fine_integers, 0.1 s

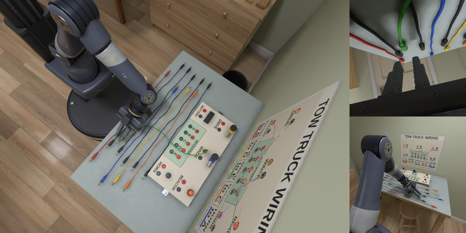R 465 -151 44, -4 -83 -56, 100 -5 0, 20. Base. Camera 708 -175 831, -13 29 -95, 80 59 7
46457,-15144,4381,16839,15947,-8897,1958,0,0,0

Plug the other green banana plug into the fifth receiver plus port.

46461,-15038,3843,16946,15970,-8971,1531,3,-9,3
